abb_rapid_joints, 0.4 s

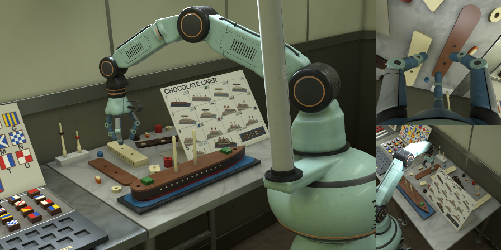R joints -23 52 61 -2 62 -56, 590 250 938, -1 0 -100, 18 98 -1, 50, tips 0 -33 147, 28 17 147, -29 17 147. Torso joints 304. Base. Camera -701 987 1430, 74 -60 -30, -64 -77 -6
MoveAbsJ [-22.7,52.0,61.3,-2.4,62.0,-55.7], vmax, fine, tool0;
g_MoveTo 50.2;
Set_thumb [0.0,-33.2,146.7];
Set_index [28.5,16.8,146.6];
Set_middle [-28.5,16.7,146.8];
Set_torso [303.5];
Set_base [0.0,0.0,0.0];

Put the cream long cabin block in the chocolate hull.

MoveAbsJ [-23.0,58.3,51.1,-2.5,65.1,-60.0], vmax, fine, tool0;
g_MoveTo 50.3;
Set_thumb [0.0,-33.0,146.6];
Set_index [29.3,17.2,147.1];
Set_middle [-28.7,17.0,146.4];
Set_base [0.1,0.2,0.0];
